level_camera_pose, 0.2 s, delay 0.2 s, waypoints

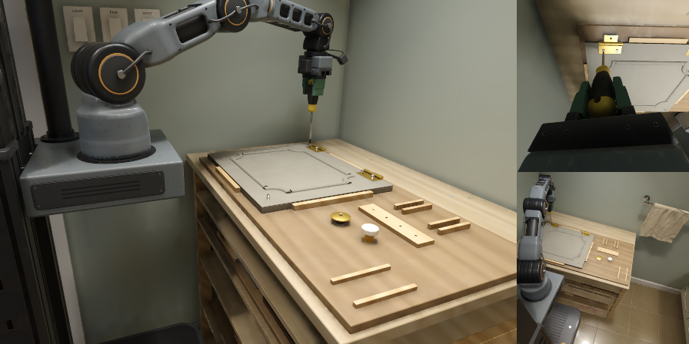R 171 149 1177, -1 100 -1, 57 0 -82, 33. Base. Camera 362, 0 33 94, 100 -1 0
R543537544499600499557500418033 B500500500

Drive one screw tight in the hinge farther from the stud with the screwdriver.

R543537543499600499600501497001
